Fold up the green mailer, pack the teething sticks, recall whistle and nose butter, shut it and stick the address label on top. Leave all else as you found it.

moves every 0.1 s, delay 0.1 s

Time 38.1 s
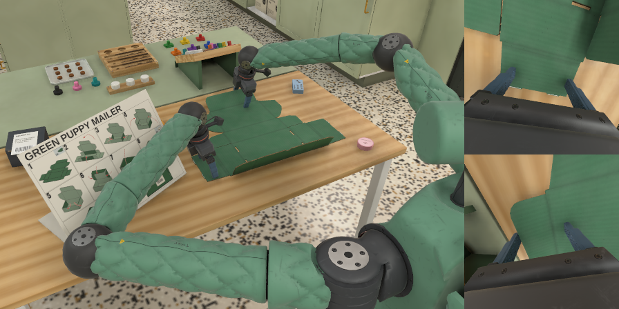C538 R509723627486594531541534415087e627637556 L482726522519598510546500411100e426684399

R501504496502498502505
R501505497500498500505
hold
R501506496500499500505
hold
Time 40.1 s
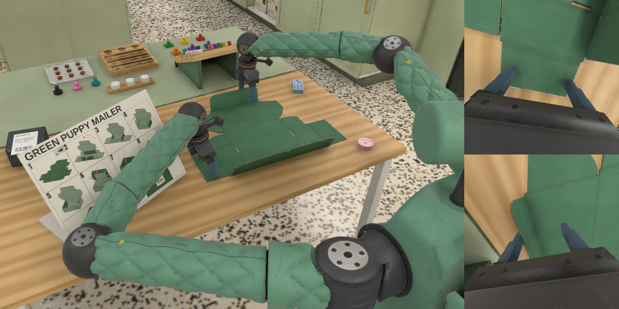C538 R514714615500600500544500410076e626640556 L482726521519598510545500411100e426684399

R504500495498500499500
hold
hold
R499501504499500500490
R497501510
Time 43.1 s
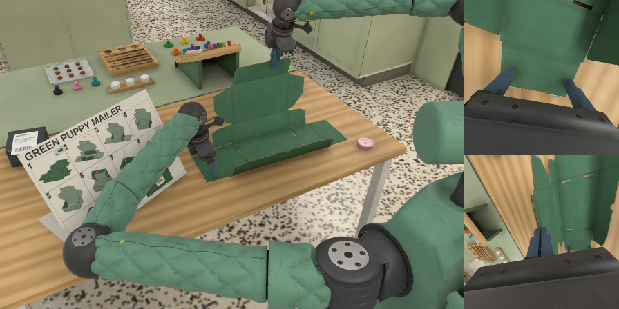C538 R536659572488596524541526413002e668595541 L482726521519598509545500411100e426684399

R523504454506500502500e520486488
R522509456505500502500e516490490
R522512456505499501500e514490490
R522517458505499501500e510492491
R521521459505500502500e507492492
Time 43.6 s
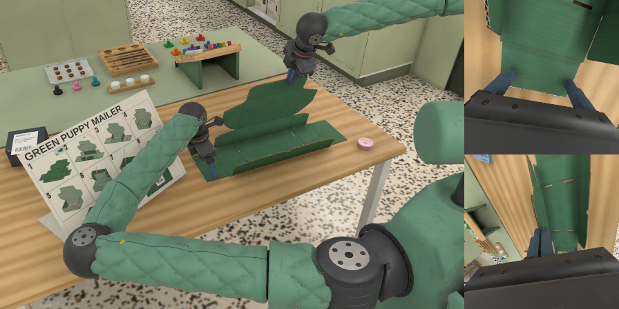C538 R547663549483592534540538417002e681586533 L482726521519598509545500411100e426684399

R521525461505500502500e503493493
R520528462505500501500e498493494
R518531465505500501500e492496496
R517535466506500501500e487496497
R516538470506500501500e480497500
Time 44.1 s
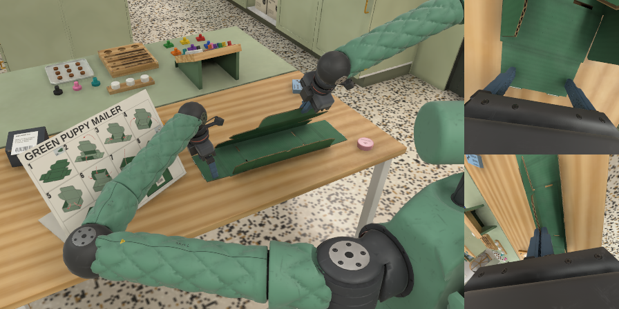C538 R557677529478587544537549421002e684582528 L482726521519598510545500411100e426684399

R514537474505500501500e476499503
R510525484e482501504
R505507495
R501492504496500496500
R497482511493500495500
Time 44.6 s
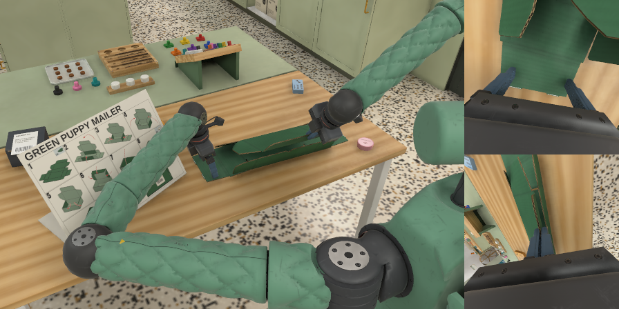C538 R561691519474582551535557426002e677580527 L482726521519598509544500410100e426684399

R495477516492500494500
R494477518492499495500
R493479518492499496500
R492480519492500496500e501508508
R492479519492500496500
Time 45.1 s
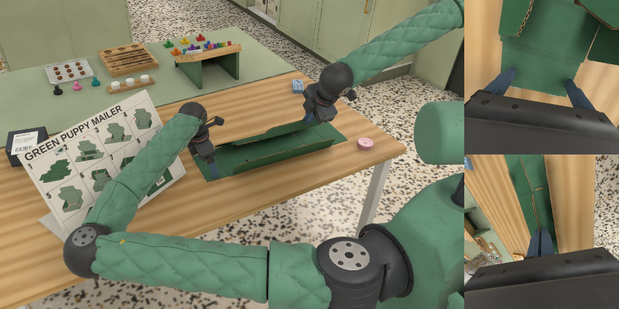C538 R558681526481590540539544419002e683583529 L482726522519598510545500411100e426684399

R492479520493500497500
R492481521493500497500
R491482521493500497500
R491483521493499497500
R491484521493499497500e489510510
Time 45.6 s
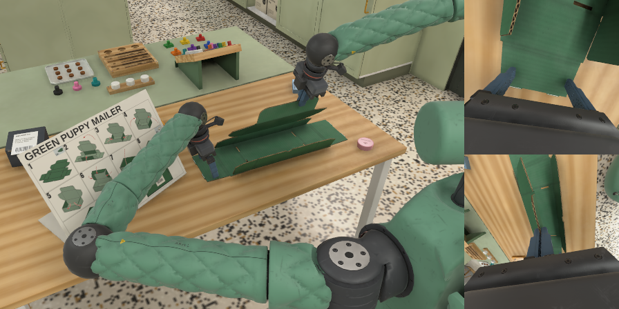C538 R554671536487595528541530414002e682587533 L482726522519598510545500411100e426684399

R490485522492500497500e486510510
R489486523492500497500
R490487523493500497500
R490488523493500497500
R490490524493500497500
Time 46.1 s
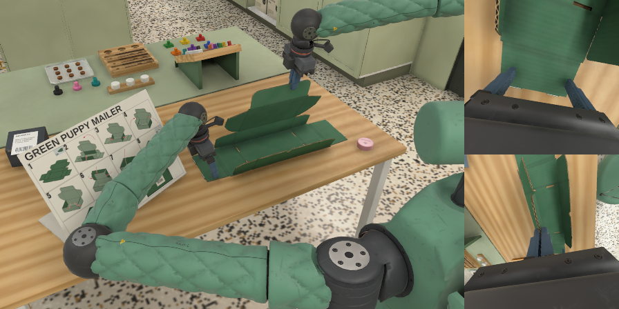C538 R548664548494599515543516411002e676591537 L482726522519598510545500411100e426684399

R490491524492500497500e479513511
R489492524493500497500e477513510
R489493523493500498500e476513510
R489495524493500498500
R489496524493500498500
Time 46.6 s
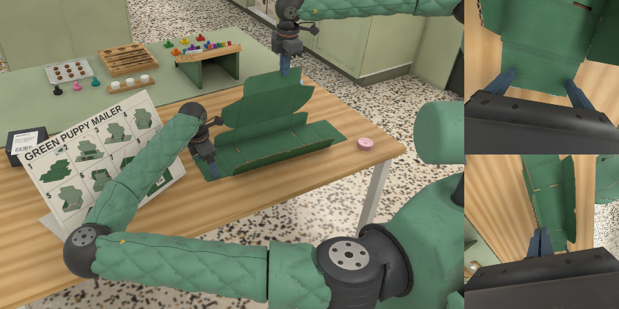C538 R542660561500600502543501410002e667596541 L482726522519598510545500411100e426684399

R489497524493500497500
R489498525492500498500
R489499525492500498500
R489501524493500498500e467519508
R489502524493500498500e465519506
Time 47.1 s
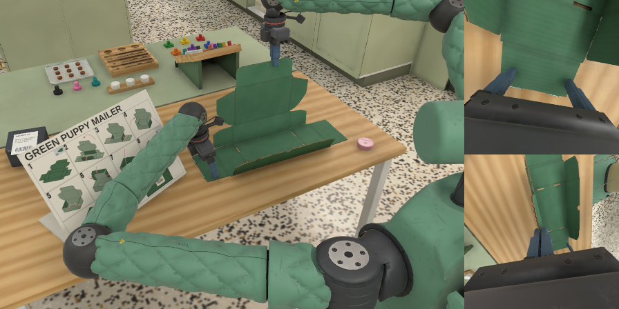C538 R535659574507599488543486411002e654604546 L482726522519598510545500411100e426684399

R489502524493500498500e465521506
R489504524493500498500
R489506524493500498500
R490507524493500498500
R491506521493500498500
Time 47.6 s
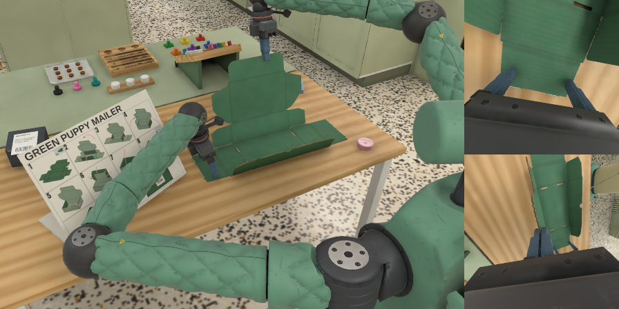C538 R529661587513596475542472414002e637613548 L482726522519598510546500411100e426684399

R495503512
R499501504
R501498500500501501500
hold
hold
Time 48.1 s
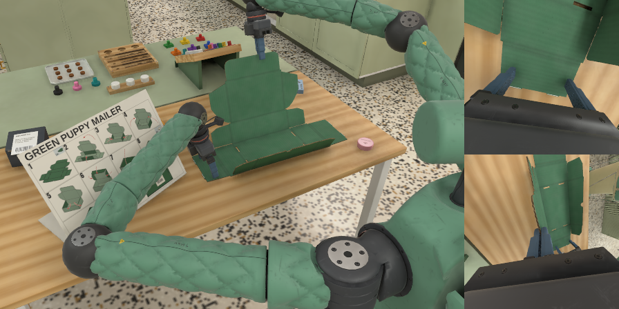C538 R526663594515594469541466415002e629619549 L482726522519598510546500411100e426684399

hold
hold
R501499499499500501540
R501499499499500501540
R501499499500500501540
R501498499500500501540
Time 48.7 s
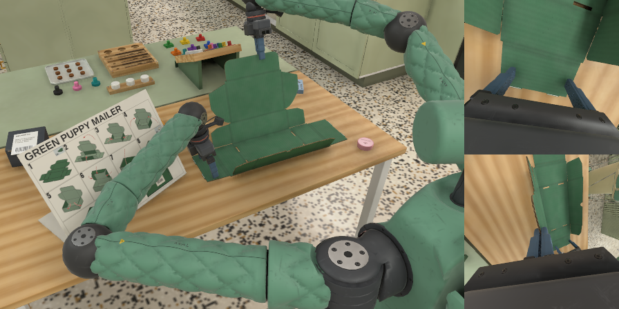C538 R526663593516594469541465416002e628619548 L482726522519598510546500411100e426684399

R502498500500501501532
hold
R501499500500500500500
R501500499
hold
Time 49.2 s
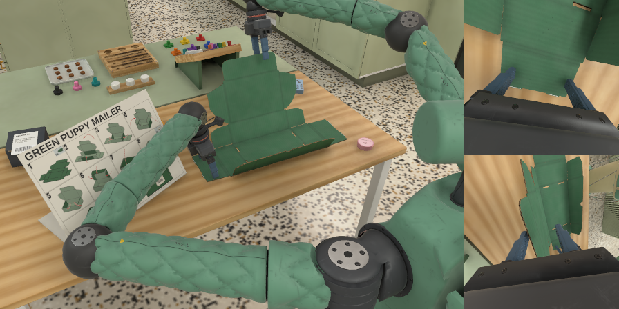C538 R526663594515594469541466415054e629619549 L482726522519598510546500411100e426684399

hold
hold
R503477501503499502500 L502495497498484498475
R508459501507498504500e502482491 L503482494496469495460e499494494
R522462488508494506500e528475495 L505473491496462493460e498491491
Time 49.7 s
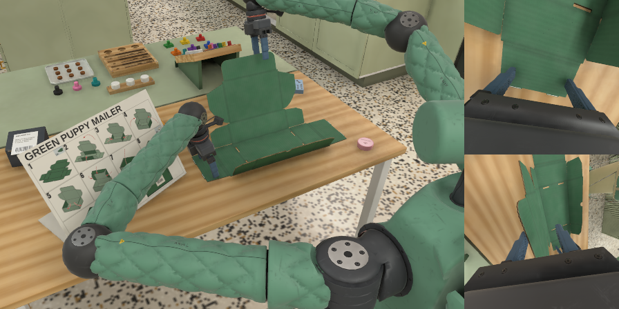C538 R526661594515594470541467415054e629618548 L482726522519598510553499415099e426684398

R537480472506490506500e550480502 L508470489496463492460e499492490
R545491468505489506500e557486504 L512477487496464492466
R544496467504488506500e556491503 L514485484496463493462
R540497467504488506500e552495502 L517494481496463493500
R541497466504488506487e553498501 L519499478496462492500
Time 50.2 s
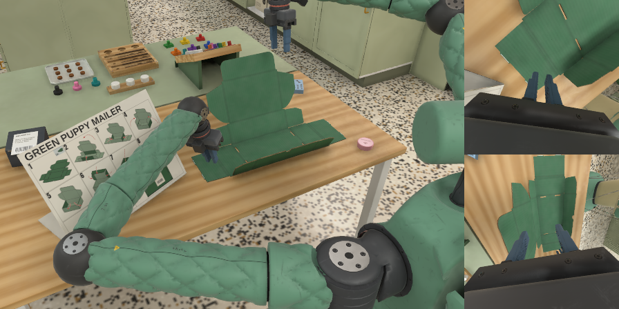C538 R543650582508598484558482420054e658604546 L486715515523596518593484467004e425679390

R542497466503488506500e551501499 L521502478496464492500
R543499467503487506478e550504499 L522505480496463492500
R542509471504487506500e548510501 L524509485496463492500
R539521477504487506487e545517503 L524513488496464493500
R536533483504487506500e542523505 L525517491496464492500
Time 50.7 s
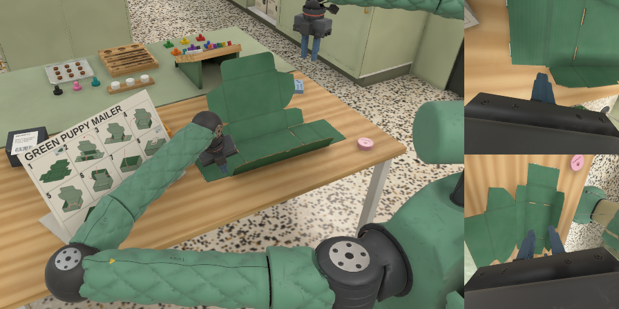C538 R564650565499600493576496435027e689603545 L497717505521594527589471534000e425679381

R533538486504488505486e539527506 L523517493496466493500
R532541487504488505500e538529505 L515511496498478495500
R531540487504488506500e538530503
R531540487504488506500e538531502 L501498499500499500500
R532541487504488506500e539532500
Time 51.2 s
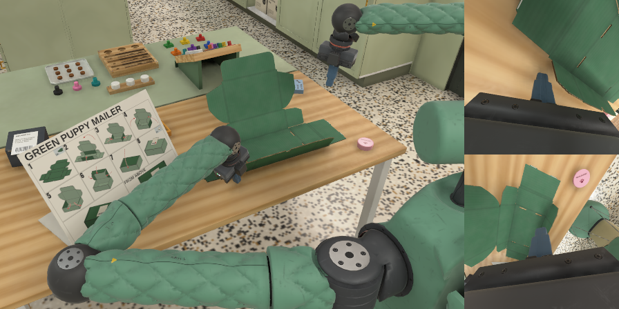C538 R581671557490599500588509454000e713616545 L506724502517594531561466571000e425681382

R532541488504488506500e537533498
R530543488504487505500e535534497
R519545487504487506500e525531499
R506547486504488506500
R498550486505488506500
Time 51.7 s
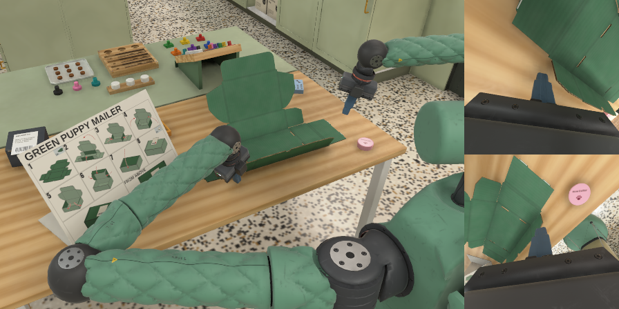C538 R596694551478598504595522477000e733632543 L506724502516594531562466571000e425681382

R494551486505487506500
R492550486505487506500e495523510
R492547487504488505500e493519510
R495529491502493504500
R499510496
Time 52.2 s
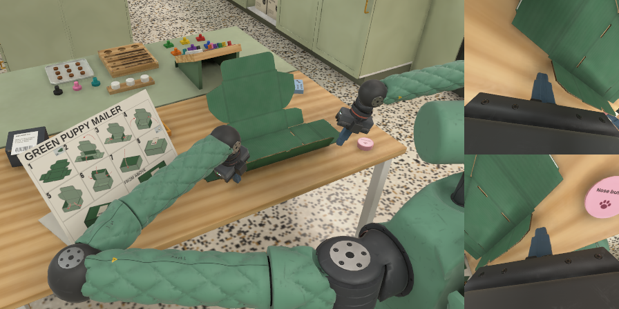C538 R593721544467594506595533501000e734645547 L506724502516594531562466571000e425681382

hold
hold
R498495508500499500500 L495496504
R495493517 L490493509500499500500
R495492518 L490492512
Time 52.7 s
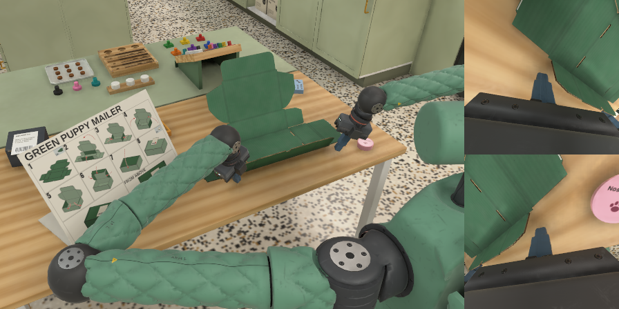C538 R592723544466594506594534503000e734647548 L505723503516594531562466571000e425681382

R496493513 L492492511
R495492511501500500500 L495492511
R493492511 L496493512
R491493511e487495506 L498493514
R489493511e487493506 L500493515
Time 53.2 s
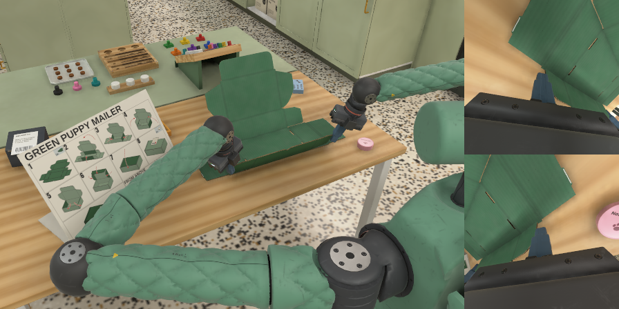C538 R589719552466594506594534504000e732646549 L500720509516594531561466572000e425680386

R486492509 L502492518
R483492509 L504492519
R480492507 L507492521
R477493506 L511493522
R477494502 L514494520
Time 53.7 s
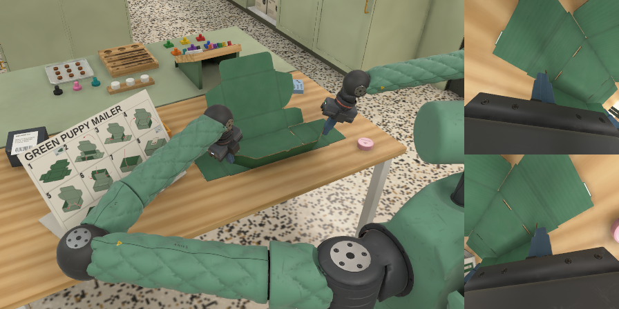C538 R581716558466594506594534504000e724642552 L501716519516594531561466572000e426679396

R476494499 L517494518e505496530
R478495495e473494509 L518495516
R479497493e473494508 L519496513
R480498490 L521498509
R482500488 L521500506
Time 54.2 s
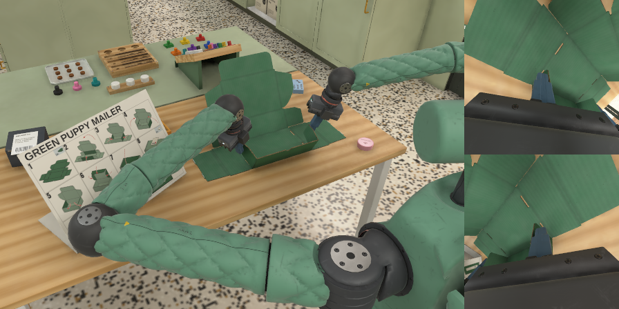C538 R569714557466594506594534504000e711638556 L509714528516594531561466572000e428677409

R486501487 L521500504
R488502486 L520502501
R491502485 L518502499
R493502486 L515502498
R496501491 L509501498
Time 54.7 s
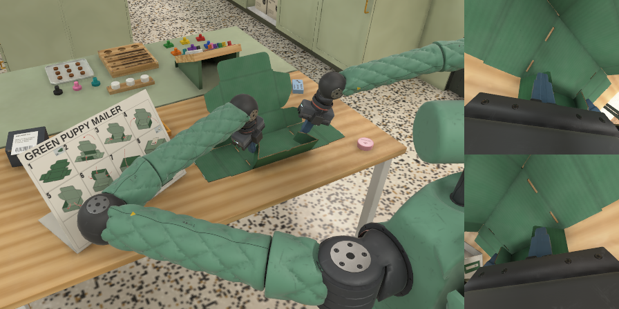C538 R561715551466594506594534504000e703637558 L519716530516594531561466572000e430678417

hold
hold
R502498501 L500498499
R507496509e504502500 L491496500
R513494516e511503498 L481494501
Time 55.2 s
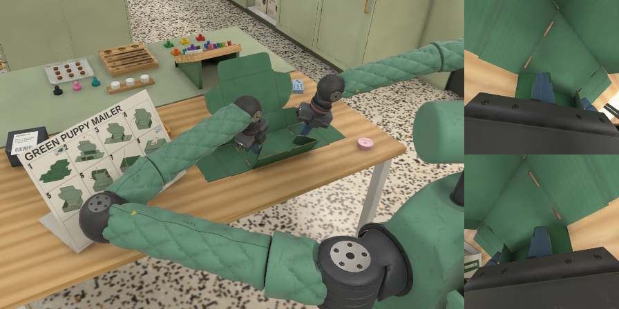C538 R560716549466594506594534504000e701637558 L521716530516594531561466572000e430678418

R519494519e518506497 L473494497
R524496517e522510496 L471496492
R528498513e525511495 L473498487
R531501511499501500500e527513494 L474501483500502500500
R532501518495507501500e529514493 L467501486502510502500
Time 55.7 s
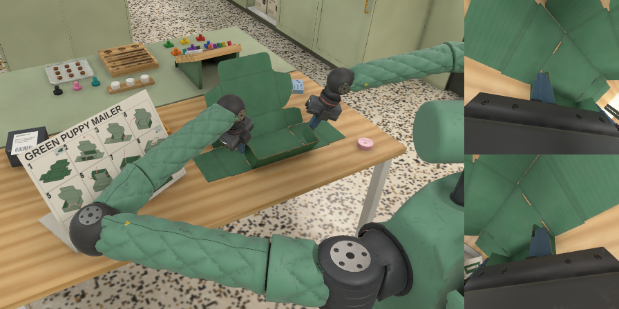C538 R570714558466594506594534504000e713639555 L508714527516594531561466572000e428678407

R531501529492513502500e527517493 L458501494504518504500
R519502540490515502500e514515498 L457501510505522505500
R505503547489515502500e496512505 L460502526505522506500
R495503550490515503500e486510509 L464503536505522505500
R490503549490515503500e481510511 L468503539505522505500
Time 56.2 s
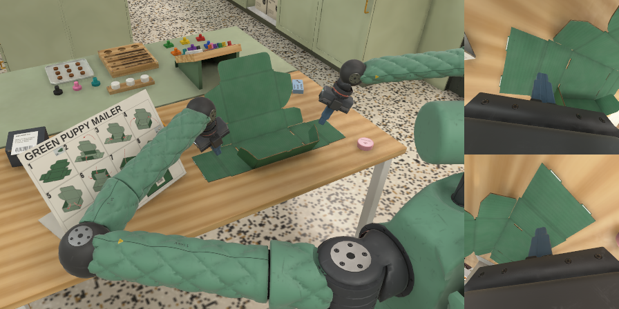C538 R581716575463593500591536479000e724646553 L487716529520593531581467547000e426680397

R484504546490515503500e472510514 L475504541505523506500
R477508541490516502500e466511516 L484507543506523506500
R470518527490516502500e461513517 L499518540506523506500
R467526513491515503500e462515516 L510525534505522505500
R477518503495510502500 L511518520503514504500
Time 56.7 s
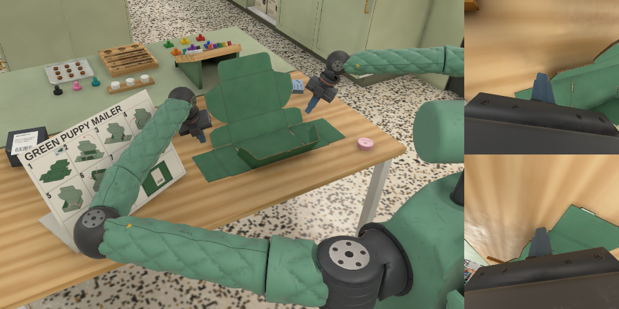C538 R571721597459591492579532448000e712650559 L476721551524592531596472507000e429683413

R492506499498504501500 L506505507502505502500
hold
hold
R500499499
hold
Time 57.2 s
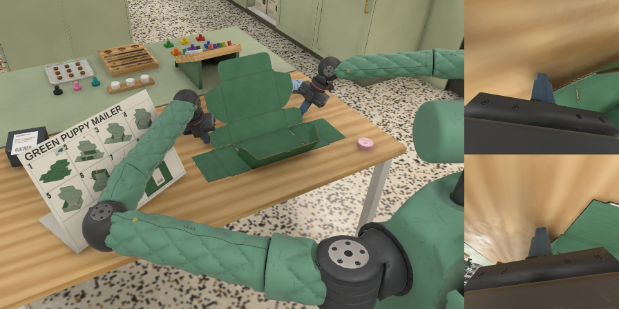C538 R565726598456590491574530440000e707652561 L479726556525592530597475494000e431685418

R500499499 L501499499
R500499499
hold
hold
R503496497500499500500 L502495493500500498500
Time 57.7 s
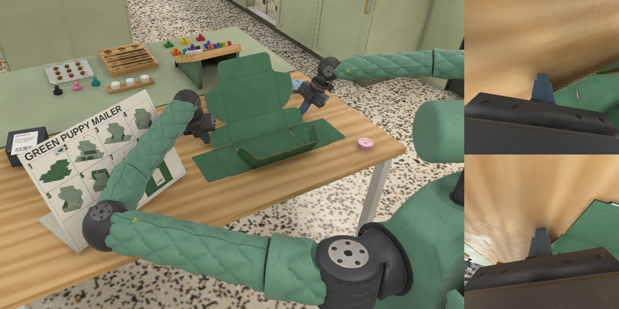C538 R565726598456590492574530440000e707652561 L479726556525592530597475494000e431686418

R506493495500498500500 L503492487500499497500
R507491492 L504490486501499497500
R507490490 L505490487500501496500
R506490489 L506491489500501496500
R505490489 L507491490500501497500
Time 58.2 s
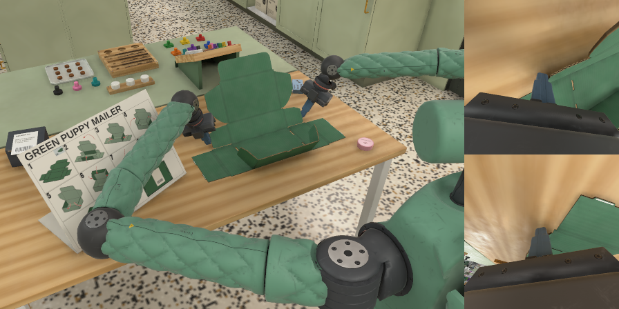C538 R568723595456590491575530441000e710651560 L480722550530590530595470494000e429686413

R503490487 L510491490500501498500
R502490485 L511490490
R500489482 L515489490
R497488481e496494500 L518488491
R494488480e492493501 L521489493e502496506
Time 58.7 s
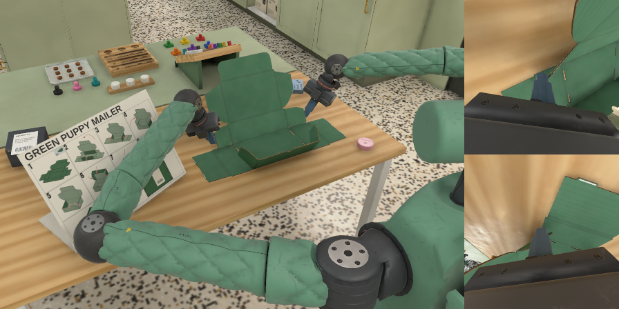C538 R569718588457590491575530441000e713649558 L486718545533590530594468493000e428685410

R491490479e490495502 L522490495e503496508
R488491479e487496504 L524491498e502498514
R486492481e484496504 L525492501e505500515
R483494484e482496505 L524494504
R482496486 L522496506
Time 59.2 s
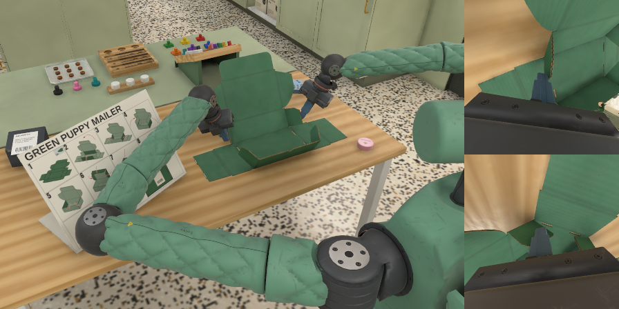C538 R563714578457590491575530441000e710644558 L497714544533590530594468493000e429682413

R481498488 L521498509
R481500491 L519500511
R481502495 L516502512
R482503497 L514502512
R484503498 L511503512
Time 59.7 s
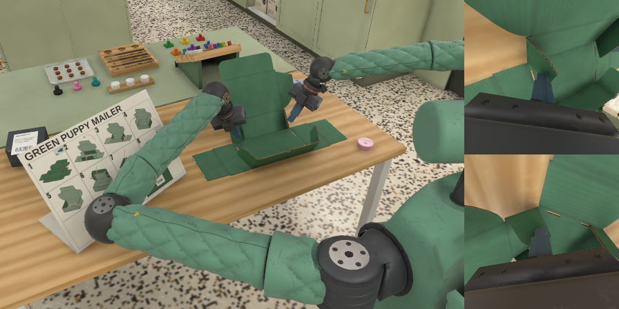C538 R552715573457590491575530441000e701643560 L507714550533590530594468493000e432683421

R487503499e482503505 L509503511
R493501500 L505502506
hold
R501499499
R502498499 L500498498
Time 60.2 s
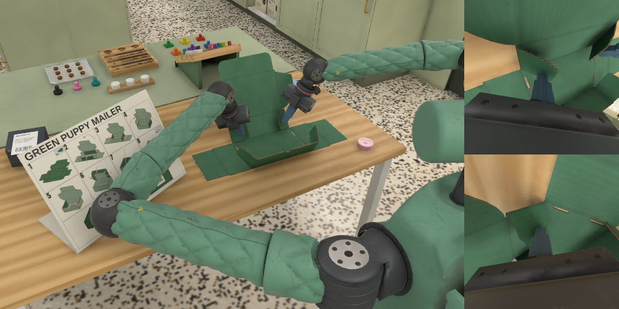C538 R548716573457590491575530441000e695642561 L510716554533590530594468493000e433684427

R511495499 L495495492
R521492500 L489492484
R528492503 L482491480e493498480
R529494507 L477494481e493498479
R528498513e519509497 L474498485
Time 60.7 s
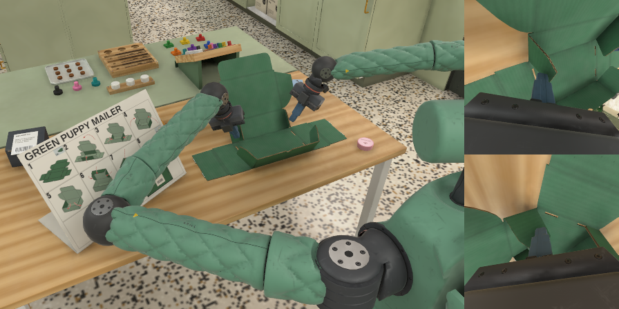C538 R557714574456590491575531441000e703643560 L504713548533589530594468493000e431683420

R527502516501498499500e515509498 L471501488499499500500
R529500516504488495500e509506499 L467499484494493504500
R533498512507477491500e502504500 L465497475489487509500
R536495507508472489500e501499499 L468494468487484511500
R537495503508471488500 L473496464486484511500
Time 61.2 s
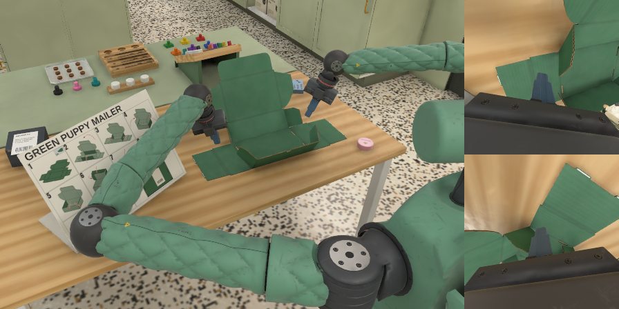C538 R572714582466593489588527461000e712645557 L487713538522594524597475508000e428679409

R538496500509471487500 L474498461485483512500
R538498498509471487500 L476501462485483512500
R536500497509471488500e502495498 L477510469486483512500
R535503498509470488500e502495498 L478518476486484511500
R531511502509470487500e498497500 L486514486491490507500
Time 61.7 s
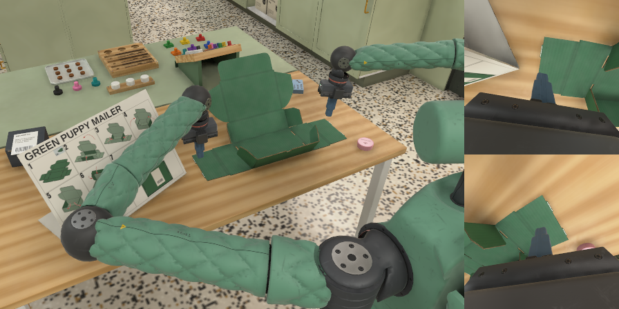C538 R592713582492599493598509515000e717642555 L474716520498600503592501540000e427673402

R525517504509473488500e494500502
R514513503506483492500 L500499499499499501500
hold
hold
R501499499500500500500
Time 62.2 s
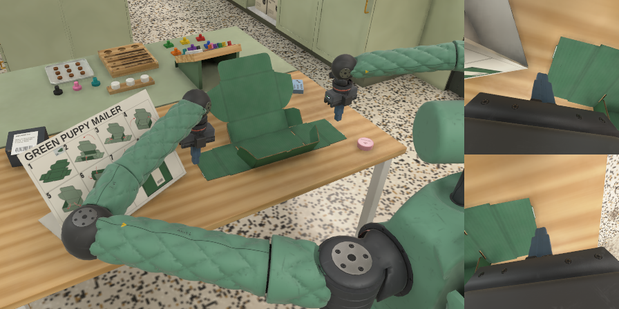C538 R600719583506600503589493545000e718641554 L471719518494600497589507546000e427673403

R502501499 L500501500
R504511497500501500500 L500512503500502500500
R506522495500503500500 L499523505500503500500
R505521496 L500522503
R502513498 L500514501
R498505497 L503505500e501501505
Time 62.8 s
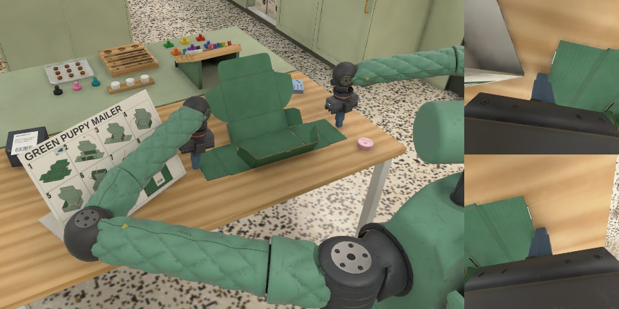C538 R601726582507600503590493543000e719645555 L471726519494600496590507543000e427676404

R496501496 L505501501
R496500497 L506501501
R497498498 L505499501
R498491499 L504492501
R497482498e493494501 L505483501
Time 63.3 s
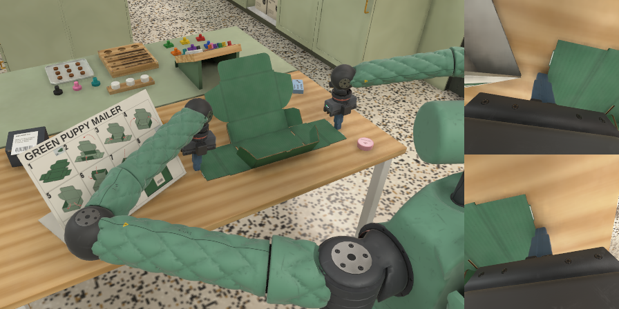C538 R600727581507600503590492543000e718645555 L472727520493600497590507544000e427676405

R495476496e493489500 L508475502
R491473494 L511472503
R488474493 L514475505
R488480493 L514480506
R498493498 L503492501
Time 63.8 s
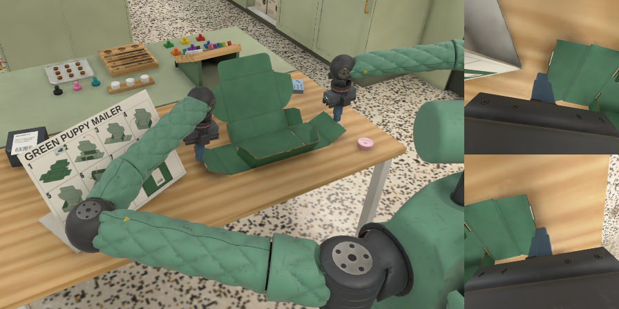C538 R597717580507600503590492543000e716639554 L475717521493600497590508543000e428672408

R510506504 L491506495
R515523506e508513501 L486523492
R512531505 L490531494
R505523501 L497523498
R497508498 L504507501
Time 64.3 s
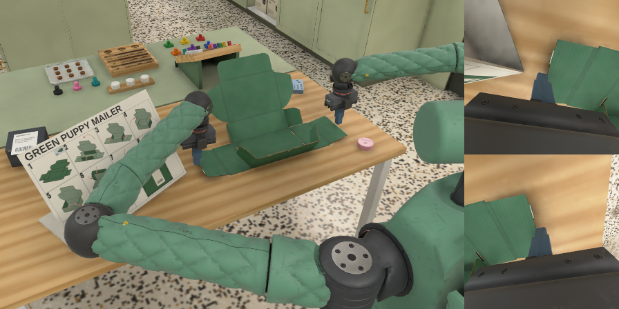C538 R601723581507600503590493543000e718643554 L472723520494600497590507543000e427675405

R494491496 L507491502e502495509
R494482495500500501500 L508482502
R492477494499500503500e494494501 L510477503502500498500
R489478494497500505500e497494501 L513478505503500495500
R487481493497500507500 L515480506503500493500
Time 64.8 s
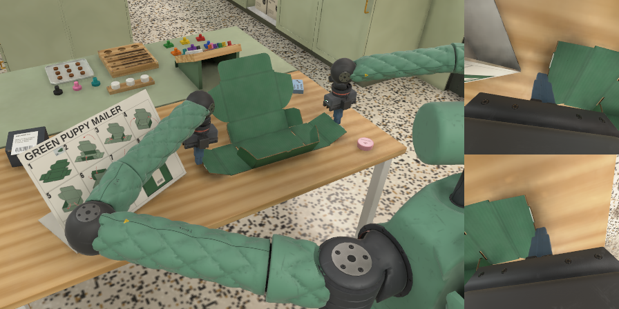C538 R598720580505600503590494543000e718642554 L474720521495600497590506543000e428673406

R485483492497500507500 L517482507503500493500
R483485491497500507500 L519484509504500493500
R481487491496500507500 L520487509504500493500
R482492491496500509500 L519492508504500491500
R484498492495500511500 L518498508505500490500
